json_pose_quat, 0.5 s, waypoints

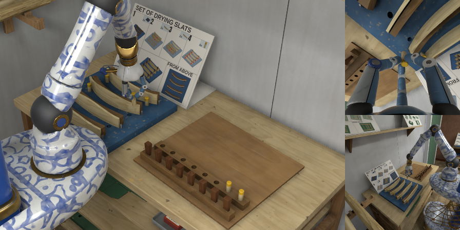R 479 135 148, 11 4 -99, 95 30 12, 11, tips 0 -11 144, 14 5 146, -14 5 145. Base. Camera -571 -1032 1240, 59 54 -60, 69 -73 2
{"arm": {"position": [0.479, 0.135, 0.148], "rotation": [0.033, 0.590, 0.805, 0.050], "gripper": 0.011, "thumb": [0.000, -0.011, 0.144], "index": [0.014, 0.005, 0.146], "middle": [-0.014, 0.005, 0.145]}, "base": [0.000, 0.000, 0.000]}

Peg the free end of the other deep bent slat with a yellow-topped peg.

{"arm": {"position": [0.481, 0.168, 0.093], "rotation": [0.033, 0.565, 0.823, 0.057], "gripper": 0.000, "index": [0.008, 0.005, 0.143], "middle": [-0.008, 0.005, 0.143]}}
